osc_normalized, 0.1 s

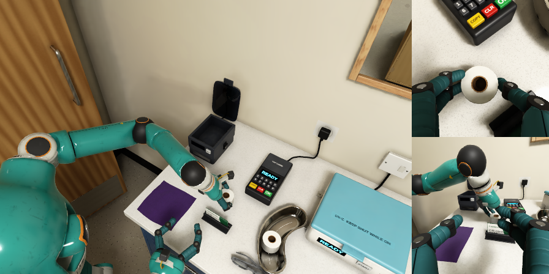R 461 -33 1057, 51 86 -4, 86 -51 0, 55, tips 0 -37 145, 12 35 147, -12 35 147. L 620 106 947, 48 13 -87, 9 -99 -10, 47, tips 0 32 145, 12 -31 146, -12 -32 146. Camera 454 -406 1818, 12 67 -73, 98 -18 0

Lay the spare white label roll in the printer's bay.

[0.000, 0.000, 0.000, 0.000, 0.000, 0.000, 0.13, 0.000, 0.000, 0.000, 0.000, 0.000, 0.000, 0.000, 0.000, 0.000, 0.000, 0.000, 0.011, 0.000, 0.000, 0.000, 0.49, 0.000, 0.000, 0.000, 0.000, 0.000, 0.000, 0.000, 0.000, 0.000]
